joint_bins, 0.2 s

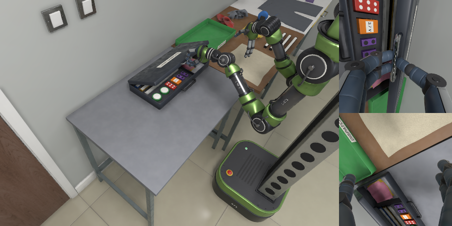R joints -19 2 140 -38 -93 -153, 478 -186 1022, 27 -14 -95, -85 43 -31, 126, tips 0 -75 145, 12 74 146, -12 74 146. L joints -17 2 117 -32 -38 -152, 646 118 994, 71 2 -70, 70 2 71, 3, tips 0 9 144, 12 -11 147, -12 -11 146. Torso joints 599. Base. Camera 115 1000 1761, 37 -52 -77, -77 -63 5

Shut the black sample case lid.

128 128 128 128 128 128 255 128 128 128 128 128 128 128 128 128 126 120 126 115 137 142 0 128 128 128 128 128 128 128 128 128 128 128 128 128
